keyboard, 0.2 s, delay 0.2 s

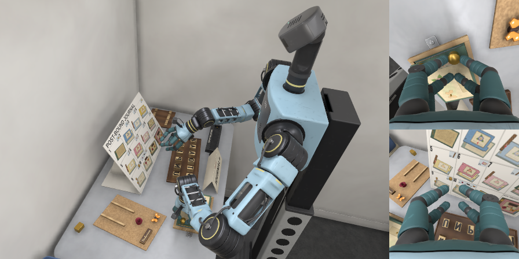R -50 886 939, -75 65 -13, -17 0 99, 16, tips 19 -16 131, 19 16 131, -19 16 131, -19 -16 131. L 59 1034 671, 5 100 6, -84 0 55, 18, tips 19 17 131, 19 -17 131, -19 -8 127, -19 8 128. Base. Camera 1083, 6 64 76, 100 -9 0

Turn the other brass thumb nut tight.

L> a2 f1 w1 q8 z5 thumb 0 5 1 index 0 -6 1 middle 0 -3 0 ring 0 3 -1
